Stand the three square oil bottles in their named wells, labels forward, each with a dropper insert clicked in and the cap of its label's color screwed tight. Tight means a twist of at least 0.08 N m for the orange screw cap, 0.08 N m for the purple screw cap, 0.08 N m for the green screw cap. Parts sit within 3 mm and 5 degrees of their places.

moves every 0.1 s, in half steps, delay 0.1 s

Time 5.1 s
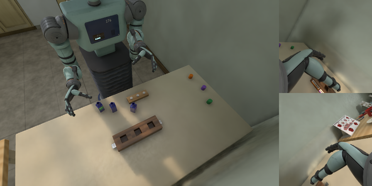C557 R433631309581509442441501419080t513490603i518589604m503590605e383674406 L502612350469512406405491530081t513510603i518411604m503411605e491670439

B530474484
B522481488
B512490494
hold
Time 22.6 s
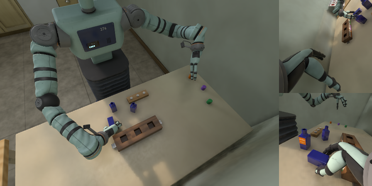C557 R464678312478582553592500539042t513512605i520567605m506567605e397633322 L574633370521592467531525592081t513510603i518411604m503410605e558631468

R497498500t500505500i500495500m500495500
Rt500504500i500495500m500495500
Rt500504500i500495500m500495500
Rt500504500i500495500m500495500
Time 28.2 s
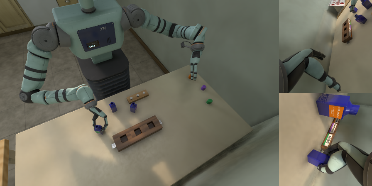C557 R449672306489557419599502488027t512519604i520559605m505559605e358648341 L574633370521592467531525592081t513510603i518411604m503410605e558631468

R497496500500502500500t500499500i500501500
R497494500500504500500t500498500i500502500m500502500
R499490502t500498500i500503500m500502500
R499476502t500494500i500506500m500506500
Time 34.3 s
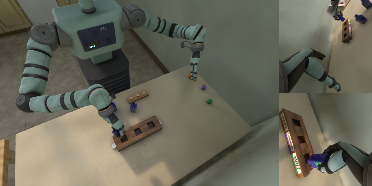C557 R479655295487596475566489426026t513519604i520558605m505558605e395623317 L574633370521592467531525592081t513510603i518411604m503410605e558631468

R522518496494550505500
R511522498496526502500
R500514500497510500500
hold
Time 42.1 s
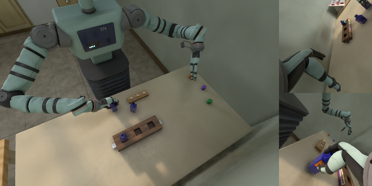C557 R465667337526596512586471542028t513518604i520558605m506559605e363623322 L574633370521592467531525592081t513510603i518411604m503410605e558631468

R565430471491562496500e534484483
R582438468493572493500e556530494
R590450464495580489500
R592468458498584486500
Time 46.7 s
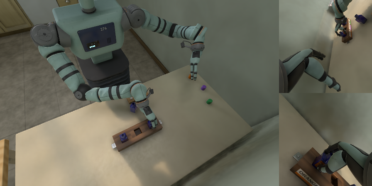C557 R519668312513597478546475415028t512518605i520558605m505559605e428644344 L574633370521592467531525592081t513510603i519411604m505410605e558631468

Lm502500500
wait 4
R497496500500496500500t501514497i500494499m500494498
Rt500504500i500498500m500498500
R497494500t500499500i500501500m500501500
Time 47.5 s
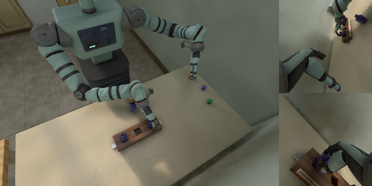C557 R519668312513597479547475415028t512518605i520559605m505559606e428644343 L574633370521592467531525592081t513510603i520411604m506410605e558631468

R499494502500502500500t500499500i500501500m500501500 L493496500500502500500t500498501i500506501m500503500
R498494503t500499500i500502500m500502500 L477498494502512497500t500492501i500511501m500508500
R496488502t500498500i500503500m500503500 L458500487504524491500t500488501i500514501m500512500
R496474499t500495500i500506500m500506500e505490494 L431502475507540487500t500488501i500512500m500512500
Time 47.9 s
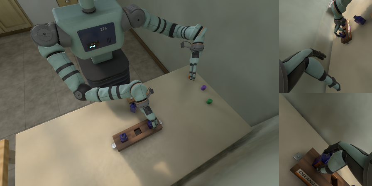C557 R519667312512597479546475415032t512515605i520560606m505561606e428644344 L571633369521592467538524590077t513507604i520419605m505415605e558630466

R494456498t500494499i500507499m500507499e506486492 L408506466511554485500i500509500m500512500
R482438497498498499500t500496499e497490488 L395510461512562487500t500494499i500504500m500505500
R463428493496494499500i500503500e479494478 L389512459513568492500t500497498i500503500m500505500
R428440480493488500500m500501500e440504460 L387516458512572497500t500500499i500501500m500501500
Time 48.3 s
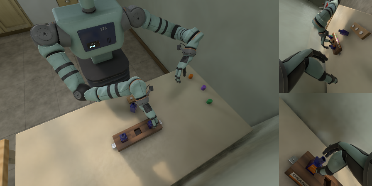C557 R516657311513597478547474416044t512510604i520567605m505568605e426642340 L552636361517593466573512568054t513495605i520429605m505427605e562628452

R395458471493482500500t501500500e402514454 L388518457512572501500t500494500i500506499m500508499
R379466467492478501500e383514458 L388520457513572507500t500498500i500501500m500502500
R377466466492476501500e375504462 L390522458510572510500t500493500i500503500m500503500
R377470468490476503500e373494468 L394528458507572517500t500499500i500498501m500498501
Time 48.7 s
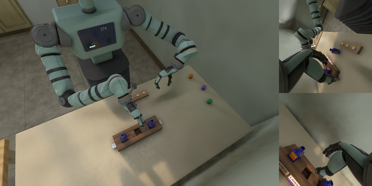C557 R494647305517595474559469425045t513510604i520568605m505568605e402645331 L527641351497596471597509521046t513492605i520433605m505432605e560629429

R377472468490478503500e367484476 L400530460505570523500i500498500m500499500
R379474467491478506500 L410532465502560524500
R376474467493478507500 L422534471502550521500
R376474467493478507500 L448532483501530513500
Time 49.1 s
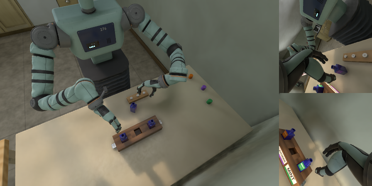C557 R468642297519593470572465439045t513510604i520568605m505568605e372639327 L506649343469594483593526473047t513490605i520431605m505431605e549632408

R377476468493478507500 L471528492499512504500
R377478468491478509500 L488516499
R379478467493478510500
R379480467492478511500e399430551
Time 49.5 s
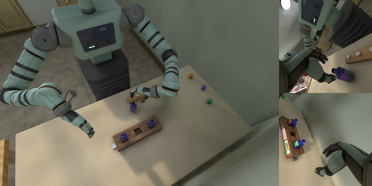C557 R441637289520592467583466455045t513510604i520568605m505568605e343625334 L500654341464592487588529463047t513490605i520431605m505431605e546634405

R379482467492480511500e416436555
R383484468493480513500e434444551
R392486469493482513500e456464540
R416488476494486508500e471478531
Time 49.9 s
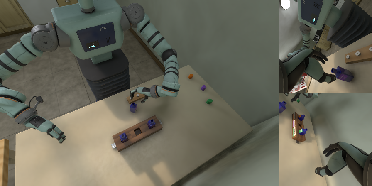C557 R415634282517592465591472470045t513510604i520568605m505568605e328614346 L500654341464592487588529464047t513490605i520431605m505431605e546634405

R443492484496490505500e484490518
R471494492499496504500e496498505
R490494500e500498500
Re502500497
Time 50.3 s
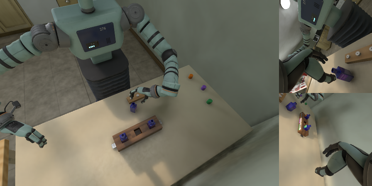C557 R405633278516592464594474477045t513510604i520568605m505568605e326613348 L500654341464592487589529464047t513490605i520431605m505431605e546634405

hold
R500498503
hold
hold
hold
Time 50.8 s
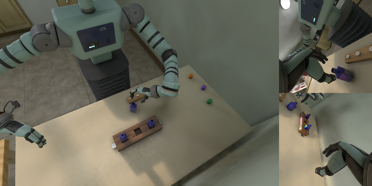C557 R405633278516592464594475476045t513510604i520568605m505568605e326613348 L500654341464592487589529464047t513490605i520431605m505431605e546634405

hold
hold
R502496504 L504498505
hold
R502496504
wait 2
L496520499
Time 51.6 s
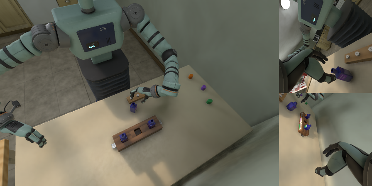C557 R405633278516592464594475476045t513510604i520568605m505568605e326613348 L500654341464592487589529464047t513490605i520431605m505431605e546634405

L488542496
L479554495e466536495
L476558492t500497500i500503500m500503500
L479550495t500495500i500505500m500505500
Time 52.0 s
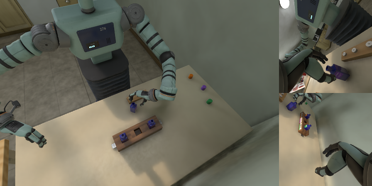C557 R405633278516592464594475476045t513510604i520568605m505568605e326613348 L497664339464592487588530464047t513490605i520431605m505431605e540641404

L487534498
L494516501t500495500i500505500m500505500
Lt500496500i500505500m500505500
Lt500496500i500505500m500505500
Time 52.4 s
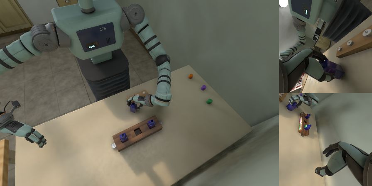C557 R405633278516592464594475476045t513510604i520568605m505568605e326613348 L494671338464592487588529464036t513485605i520436605m505437605e537643404

Lt500496500i500505500m500505500
Lt499500500i500505500m500499500
L500498503t500499500i500501500m500501500
Lt500492498i500502499m500504499
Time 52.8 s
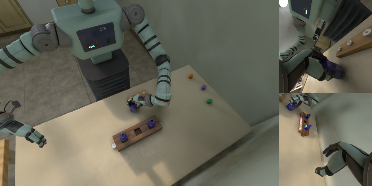C557 R405633278516592464594475476045t513510604i520568605m505568605e326613348 L494671338464592487589529464032t513484605i520441606m505439605e537643404

Lt501484497i499505499m500507498
Lt502480495i499508498m500509497
Lt502482495
L500494503t502482495i499510498m499510497
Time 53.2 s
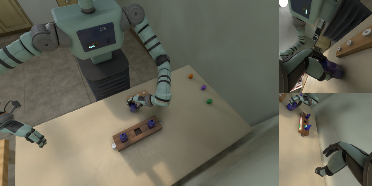C557 R405633278516592464594475476045t513510604i520568605m505568605e326613348 L494671338464592487589529464028t513481604i520441605m506440605e537643404

L501478498500492500500
L502460494501480498500
L503456485504460498500
L506458475505438496500
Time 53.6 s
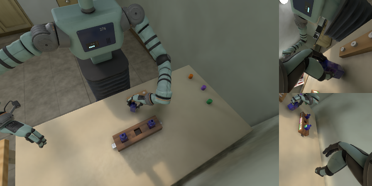C557 R405633278516592464594475476045t513510604i520568605m505568605e326613348 L494666337467593484592528474028t514482604i520441605m505441605e540643406

L507460470506426495500
L507464470505424496500e503516527
L506470467501422498500
L505478466500422500500
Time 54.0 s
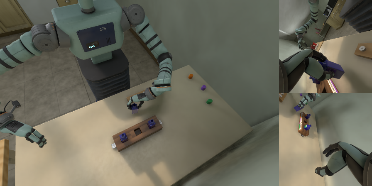C557 R405633278516592464594475476045t513510604i520568605m505568605e326613348 L496659329483595474593525528028t514482604i519442605m505441605e541646412

L505484466497422500500e481526513
L505490466496420502500e467534505
L506494465495420504500e452538498
L506494465492422504500t500482495e437540489
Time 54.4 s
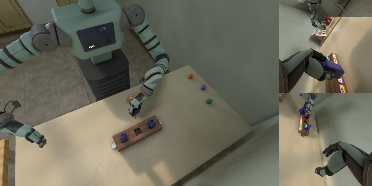C557 R405633278516592464594475476045t513510604i520568605m505568605e326613348 L498656321499595468561526575028t514482604i519442605m505441605e534652413

L505494466492422504500e422538481
L505496466492420504500e427524472
L505496466490420503500e451500462
L505494466489422502500e468482452
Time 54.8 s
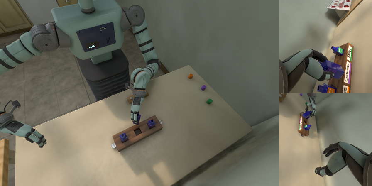C557 R405633278516592464594475476045t513510604i520568605m505568605e326613348 L500656312515594468508531595028t513482604i519442605m505441605e521656407

R502496504 L505496466486426502500e468476445
L503500468486432502500e463474446
L504510478492452501500e467484464
L501518491496476499500
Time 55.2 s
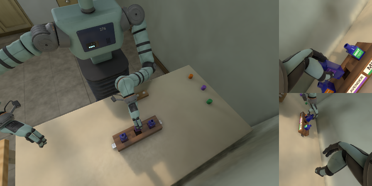C557 R405633278516592464594475476045t513510604i520568605m505568605e326613348 L501656305529591471459539583028t513482604i519442605m505441605e514652397

L502512501498490499500
L502502504
hold
hold
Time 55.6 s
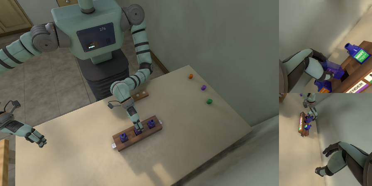C557 R405633278516592464594475476045t513510604i520568605m505568605e326613348 L501659304531591473453540579028t513482604i519442605m505441605e512652397

hold
L499498502
L499502502500502503500
L500504503502502504500
L500506503
